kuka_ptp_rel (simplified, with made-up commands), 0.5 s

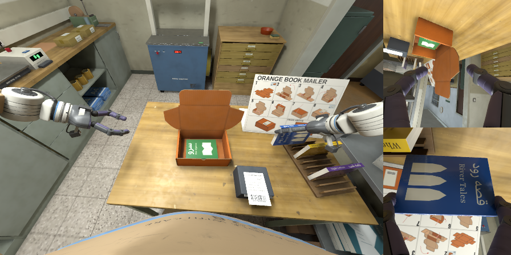R joints 101 78 -111 113 -52 -17 25, 430 -442 1016, 51 3 -86, -8 100 -1, 126, tips 0 -83 140, 0 79 142. L joints 101 74 -110 113 -35 23 -12, 400 250 1091, 26 -72 -64, 89 44 -13, 62, tips 0 39 146, 0 -39 147. Torso joints 603. Base. Head 0 52. Camera 91 -1 1466, 62 0 -79, 0 -100 0

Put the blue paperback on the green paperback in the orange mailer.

R: PTP_REL {A1 4.14, A2 -23.85, A3 2.38, A4 4.31, A5 -17.48, A6 2.24, A7 33.53}
L: PTP_REL {A1 0.03, A2 0.10, A3 0.00, A4 0.14, A5 -0.02, A6 -0.05, A7 0.00}
L: GRIP(62.0)
